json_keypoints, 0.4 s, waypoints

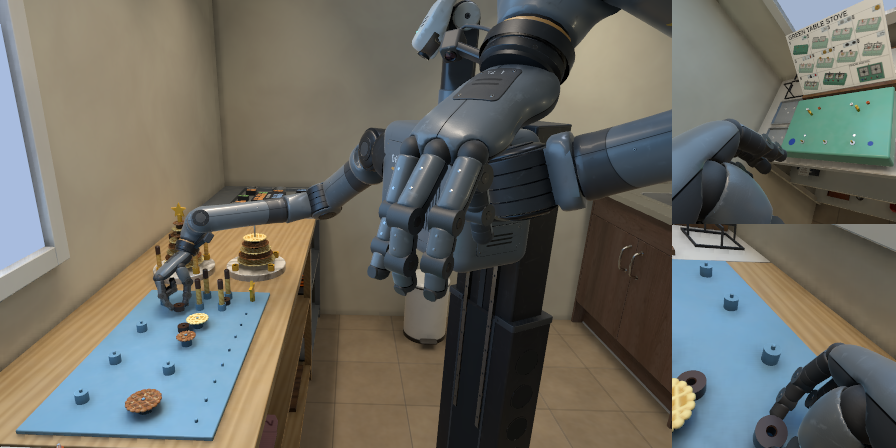R 554 -438 37, -9 32 -94, 98 18 -4, 11, tips 16 26 123, 25 64 124, 6 44 65, -13 41 58. L 393 441 476, 0 0 -100, -94 -34 0, 96, tips 17 13 122, 29 -106 123, 6 -107 125, -18 -107 121. Base. Camera 599 706 596, -38 -87 -30, -92 40 1
{"right": {"points": [565.4, -475.9, 149.9, 538.6, -440.5, 37.3, 569.3, -434.9, 36.1], "thumb": [16.3, 26.0, 123.3], "index": [25.0, 63.5, 124.2], "middle": [5.6, 43.9, 64.9], "ring": [-13.4, 41.3, 57.7]}, "left": {"points": [393.4, 440.7, 595.9, 338.9, 421.2, 475.8, 447.9, 460.7, 475.9], "thumb": [16.9, 12.6, 122.0], "index": [29.1, -106.0, 123.5], "middle": [5.6, -106.9, 124.6], "ring": [-18.0, -107.0, 121.0]}, "base": [0.0, 0.0, 0.000]}

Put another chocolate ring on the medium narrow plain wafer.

{"right": {"points": [551.5, -526.3, 185.2, 530.7, -489.8, 72.3, 550.4, -486.4, 71.6], "thumb": [17.8, 35.2, 121.3], "index": [24.2, 55.6, 121.8], "middle": [5.6, 44.4, 64.1], "ring": [-13.4, 42.1, 56.8]}, "left": {"points": [393.1, 440.8, 595.8, 338.6, 421.2, 475.8, 447.7, 460.7, 475.9]}, "base": [-0.1, 0.0, 0.000]}
